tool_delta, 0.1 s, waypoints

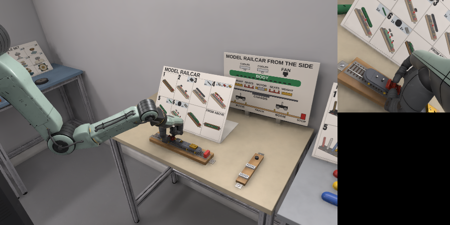R -63 685 924, 2 100 2, 66 -3 75, 7, tips 23 37 128, 24 72 131, 8 54 76, -13 51 67. Base. Camera 723, -6 51 86, 99 12 0

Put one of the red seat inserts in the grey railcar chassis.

R500500499500500499501t500499500i500501500m500500500r500499501 B500500500
